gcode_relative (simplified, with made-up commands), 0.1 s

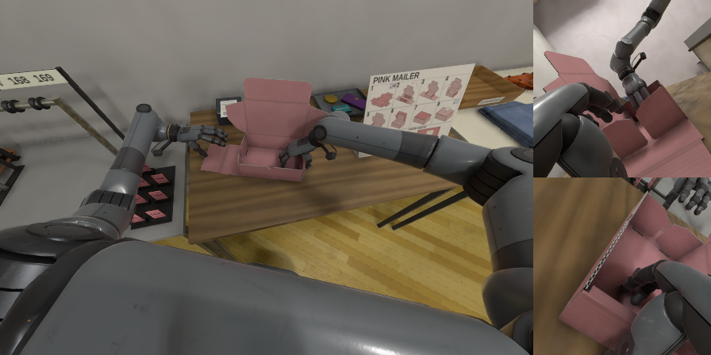R 545 -19 802, 2 -11 -99, -3 99 -11, 75, tips 17 8 124, 29 102 123, 6 96 123, -16 87 121. L 533 311 838, 10 -66 -74, -12 73 -67, 96, tips 15 18 120, 29 -106 123, 6 -107 125, -18 -108 121. Base. Head 12 58. Camera 113 16 1371, 52 10 -85, 20 -98 0

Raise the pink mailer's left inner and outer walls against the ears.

T1 G91 G1 X0.0 Y0.0 Z0.0 A0.0 B0.0 C0.0 S60.4
T2 G91 G1 X0.3 Y-0.8 Z3.2 A0.0 B0.0 C0.0 S95.0
T2 M100 (thumb) 1.2 -1.4 -0.2
